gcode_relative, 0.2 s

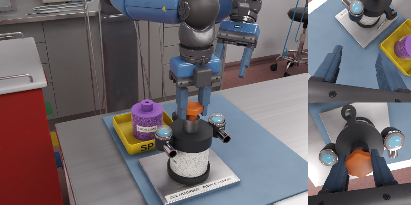R 687 -111 191, 0 0 -100, 13 99 0, 39. L 597 50 223, 32 -45 -83, -81 -59 0, 59. Base. Camera 1210 -449 555, -79 37 -49, 42 91 0

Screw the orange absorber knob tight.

T1 G91 G1 X0.0 Y0.0 Z0.0 A0.0 B0.0 C-23.7 S28.7
